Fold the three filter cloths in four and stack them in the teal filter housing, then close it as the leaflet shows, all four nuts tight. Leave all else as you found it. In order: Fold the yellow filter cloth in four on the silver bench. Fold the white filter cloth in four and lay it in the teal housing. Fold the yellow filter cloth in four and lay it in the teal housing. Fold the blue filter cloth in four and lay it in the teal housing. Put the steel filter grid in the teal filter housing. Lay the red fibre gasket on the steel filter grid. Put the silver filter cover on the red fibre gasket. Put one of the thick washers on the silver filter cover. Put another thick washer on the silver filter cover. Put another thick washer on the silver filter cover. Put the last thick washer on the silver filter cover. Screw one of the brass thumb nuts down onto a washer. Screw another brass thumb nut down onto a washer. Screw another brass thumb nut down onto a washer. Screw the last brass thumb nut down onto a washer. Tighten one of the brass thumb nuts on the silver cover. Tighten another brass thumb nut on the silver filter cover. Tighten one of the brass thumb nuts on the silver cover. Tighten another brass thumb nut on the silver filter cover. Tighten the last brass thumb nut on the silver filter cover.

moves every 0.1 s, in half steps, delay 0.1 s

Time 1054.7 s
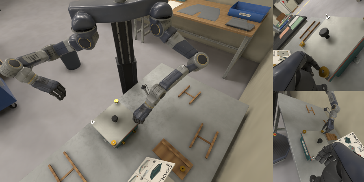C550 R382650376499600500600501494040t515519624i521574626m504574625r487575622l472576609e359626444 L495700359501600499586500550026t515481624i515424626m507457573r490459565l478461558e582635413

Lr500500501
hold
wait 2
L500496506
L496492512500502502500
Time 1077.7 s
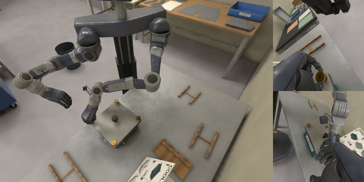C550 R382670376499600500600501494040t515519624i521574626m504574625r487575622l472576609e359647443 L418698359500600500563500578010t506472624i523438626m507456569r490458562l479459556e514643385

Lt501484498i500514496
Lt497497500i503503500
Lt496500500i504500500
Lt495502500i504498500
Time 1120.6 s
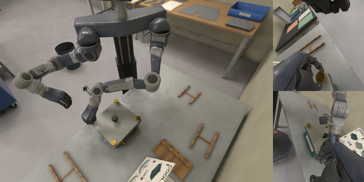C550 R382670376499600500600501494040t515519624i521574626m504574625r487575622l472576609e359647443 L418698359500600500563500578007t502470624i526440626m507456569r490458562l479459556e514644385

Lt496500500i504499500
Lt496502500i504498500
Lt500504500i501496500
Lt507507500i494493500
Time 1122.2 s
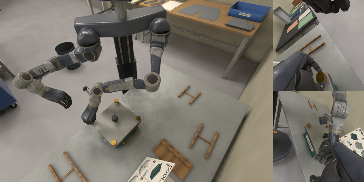C550 R382670376499600500600501494040t515519624i521574626m504574625r487575622l472576609e359647443 L418699359500600500563500578013t510473624i519436626m507456569r490458562l479459556e514644385

Lt498484498i502515497
Lt500484498
Li499514496
Lt497499500i504500500
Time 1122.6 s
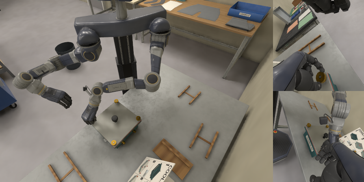C550 R382670376499600500600501494040t515519624i521574626m504574625r487575622l472576609e359647443 L418698359500600500563500578007t502470624i527440626m507456569r490458562l479459556e514644385

Lt496501500i505498500
Lt498503500i502495500
Lt504506500i497493500
Lt511508500i490492500
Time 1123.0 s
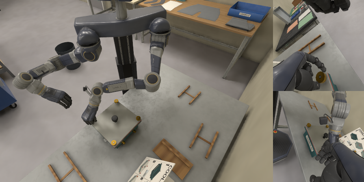C550 R382670375499600500600501494040t515519624i521574626m504574625r487575622l472576609e359647443 L418699359500600500563500578007t497469624i532440626m507456569r490458562l479459556e514644385

Lt515508500i485493500
Lt513504500i488497500
Lt507497499i493504499
Lt503489498i499511498
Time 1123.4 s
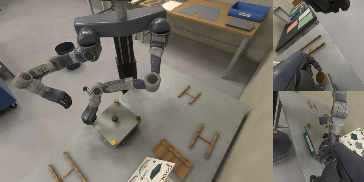C550 R382670376499600500600501494040t515519624i521574626m504574625r487575622l472576609e359647443 L418699359500600500563500578019t512477625i517431626m507456569r490458562l479459556e514644385

Lt502486497i501514497
Lt499487498i502513497
Lt498488498
Lt497487498i503512497
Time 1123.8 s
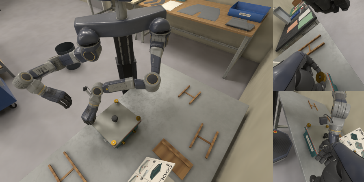C550 R382670376499600500600501494040t515519624i521574626m504574625r487575622l472576609e359647443 L418699359500600500563500578014t514474624i516435626m507456569r490458562l479459556e514644385

Lt496486497i504513496
Lt496485497i505514496
Lt497484497i505514496
Lt498484498i503515497
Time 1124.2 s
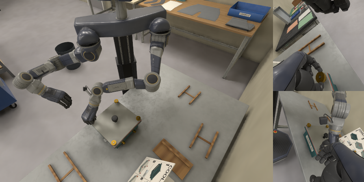C550 R382670376499600500600501494040t515519624i521574626m504574625r487575622l472576609e359647443 L418699359500600500563500578012t507473624i522437626m507456569r490458562l479459556e514644385

Lt500484498i501515496
Lt502484498
Lt496497500i503502500
Lt495500500i504499500
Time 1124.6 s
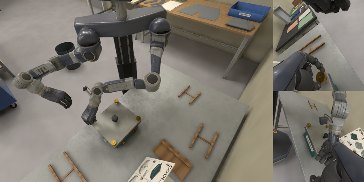C550 R382670376499600500600501494040t515519624i521574626m504574625r487575622l472576609e359647443 L418699359500600500563500578005t501468624i528441626m507456569r490458562l479459556e514644385

Lt496502500i504498500
Lt501505500i499495500
Lt509508500i493492500
Lt515508500i487492500
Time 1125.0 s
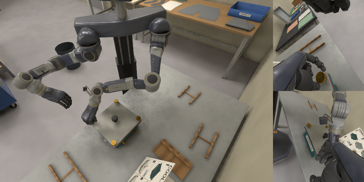C550 R382670375499600500600501494040t515519624i521574626m504574625r487575622l472576609e359647443 L418699359500600500563500578010t498471625i530438626m507456569r490458562l479459556e514644385

Lt515506500i487494500
Lt509500499i491501499
Lt504492498i496509498
Lt502487498i500514498
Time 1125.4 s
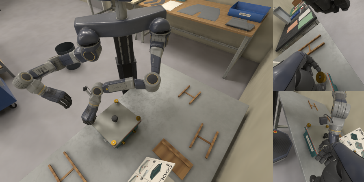C550 R382670376499600500600501494040t515519624i521574626m504574625r487575622l472576609e359647443 L418699359500600500563500578017t514476624i516432625m507456569r490458562l479459556e514644385

Lt499487498i502513498
Lt498488498
Lt498487497i503512496
Lt497487497i504513496
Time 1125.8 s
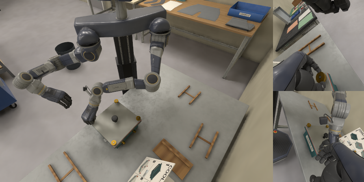C550 R382670376499600500600501494040t515519624i521574626m504574625r487575622l472576609e359647443 L418699359500600500563500578013t513474624i516436626m507456569r490458562l479459556e514644385

Lt497486497i505513496
Lt496485497i504513496
Lt497484498i503514496
Lt499484498i502514496
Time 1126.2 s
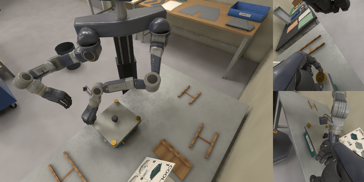C550 R382670376499600500600501494040t515519624i521574626m504574625r487575622l472576609e359647443 L418699359500600500563500578011t506472624i523437626m507456569r490458562l479459556e514644385

Lt501484499i500514497
Lt497496500i503503500
Lt496499500i504500500
Lt496501500i505498500
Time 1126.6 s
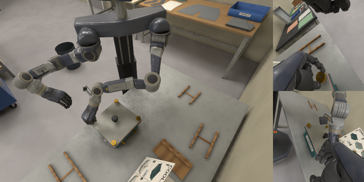C550 R382670376499600500600501494040t515519624i521574626m504574625r487575622l472576609e359647443 L418699359500600500563500578005t500468625i529441626m507456569r490458562l479459556e514644385

Lt499503500i501496500
Lt505507500i495493500
Lt512508500i488492500
Lt515508500i485493500
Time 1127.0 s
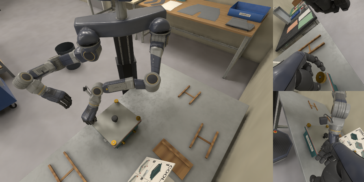C550 R382670376499600500600501494040t515519624i521574626m504574625r487575622l472576609e359647443 L418699359500600500563500578012t500473625i529436626m507456569r490458562l479459556e514644385

Lt512503499i489498499
Lt507495499i495506499
Lt503488498i499512498
Lt501486498i501514498
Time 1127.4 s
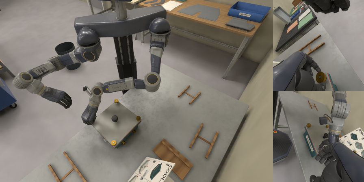C550 R382670376499600500600501494040t515519624i521574626m504574625r487575622l472576609e359647443 L418699359500600500563500578015t514475624i516434625m507456569r490458562l479459556e514644385

Lt498488497i502512497
Lt498488497i503512497
Lt497487497i504512496
Lt496486497i504513496
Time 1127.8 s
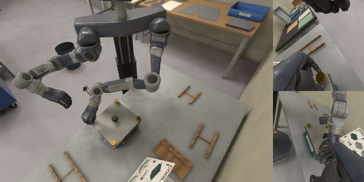C550 R382670376499600500600501494040t515519624i521574626m504574625r487575622l472576609e359647443 L418699359500600500563500578013t513474624i517436626m507456569r490458562l479459556e514644385

Lt496485498i504513497
Lt497484498i504514497
Lt498484498i503514497
L502500502t500483498i501514496
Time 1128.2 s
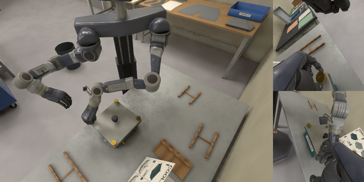C550 R382670376499600500600501494040t515519624i521574626m504574625r487575622l472576609e359647443 L418698359500600500563500578010t505472625i524438626m507456569r490458562l479459556e514644385

Li499514496
Lt497498500i504501500
Lt496501500i505498500
Lt497503500i503496500
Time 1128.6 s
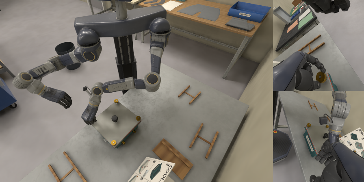C550 R382670376499600500600501494040t515519624i521574626m504574625r487575622l472576609e359647443 L418699359500600500563500578005t499468625i530442626m507456569r490458562l479459556e514644385

Lt502506500i498494500
Lt509508500i490492500
Lt515508500i486493500
Lt514504500i487496500
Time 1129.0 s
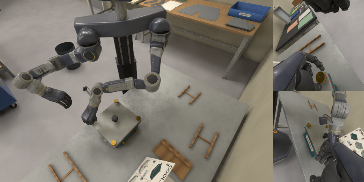C550 R382670375499600500600501494040t515519624i521574626m504574625r487575622l472576609e359647443 L418699359500600500563500578015t503475625i525434626m507456569r490458562l479459556e514644385

Lt509498499i493503499
Lt504491498i498510498
Lt502487497i501514497
Lt498487497i501513497
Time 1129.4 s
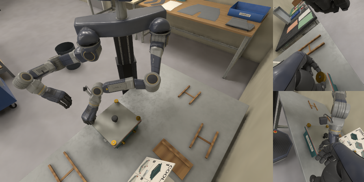C550 R382670375499600500600501494040t515519624i521574626m504574625r487575622l472576609e359647443 L418699359500600500563500578014t514474624i516435625m507456569r490458562l479459556e514644385

Li502512497
Lt498487498i503512497
Lt497487498i504513497
Lt496486498i504513497
Lt496485497i504514496
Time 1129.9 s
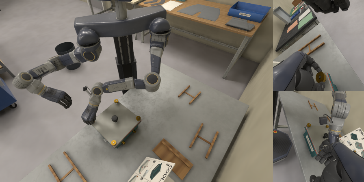C550 R382670376499600500600501494040t515519624i521574626m504574625r487575622l472576609e359647443 L418699359500600500563500578013t511474625i518436626m507456569r490458562l479459556e514644385

Lt497484497i503515496
Lt499483498i502515496
Li500514496
Lt497497500i504502500
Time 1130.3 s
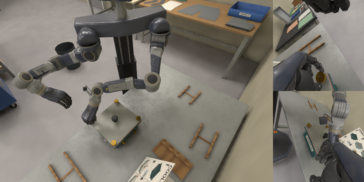C550 R382670376499600500600501494040t515519624i521574626m504574625r487575622l472576609e359647443 L418699359500600500563500578008t502470624i526440626m507456569r490458562l479459556e514644385

Lt496500500i504499500
Lt496502500i504498500
Lt499504500i500496500
Lt507507500i494493500
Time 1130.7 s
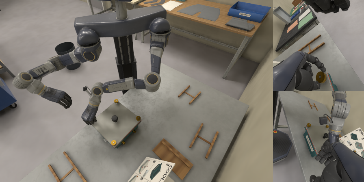C550 R382670376499600500600501494040t515519624i521574626m504574625r487575622l472576609e359647443 L418699359500600500563500578006t497469624i531440626m507456569r490458562l479459556e514644385

Lt513508500i487492500
Lt516507500i486494500
Lt511501499i490499499
Lt506493499i496507499
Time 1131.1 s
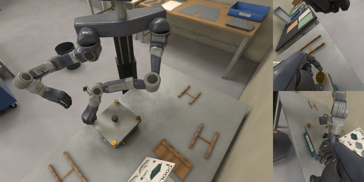C550 R382670376499600500600501494040t515519624i521574626m504574625r487575622l472576609e359647443 L418699359500600500563500578019t509477625i520432626m507456569r490458562l479459556e514644385

Lt502487498i500513498
Lt501487498i501513498
Lt498488497i502513497
Lt498488497
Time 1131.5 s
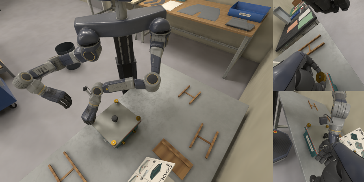C550 R382670376499600500600501494040t515519624i521574626m504574625r487575622l472576609e359647443 L418699359500600500563500578013t514474624i515435626m507456569r490458562l479459556e514644385

L502500502t497488497i503512496
Lt497487497i504513496
Lt497486497i504513496
Lt497486497i503513496
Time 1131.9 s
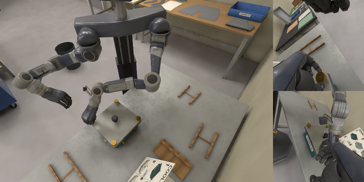C550 R382670376499600500600501494040t515519624i521574626m504574625r487575622l472576609e359647443 L418699359500600500563500578013t510474624i519436626m507456569r490458562l479459556e514644385

Lt498485498i502513497
hold
Li501513496
Lt502492499i500507498
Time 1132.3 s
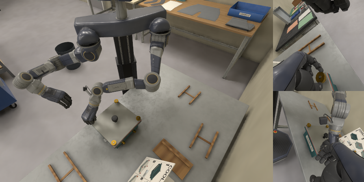C550 R382670376499600500600501494040t515519624i521574626m504574625r487575622l472576609e359647443 L418699359500600500563500578010t505472625i523438626m507456569r490458562l479459556e514644385

Lt499499500i502500499
Lt497503500i503496500
Lt499504500i501496500
Lt504505500i497495500
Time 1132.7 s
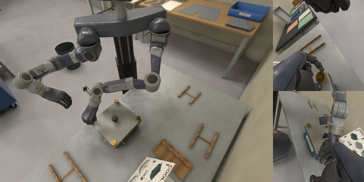C550 R382670375499600500600501494040t515519624i521574626m504574625r487575622l472576609e359647443 L418699359500600500563500578012t502473625i527436626m507456569r490458562l479459556e514644385

Lt509505500i492495500
Lt511503500i490497500
Lt499499500i501501500
Lt500499500i501500500m500501502r500500502l500501501
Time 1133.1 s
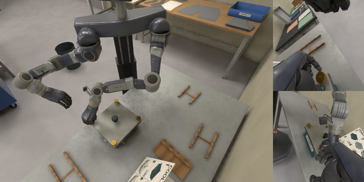C550 R382670376499600500600501494040t515519624i521574626m504574625r487575622l472576609e359647443 L418699359500600500563500578020t512478625i518431626m507456569r490458562l479459556e514644385

Lt503500500i496498500m499501505l500502503
Li494497500r500500502
Lt504492500i495503500r500501503
Lt502493500i499506500
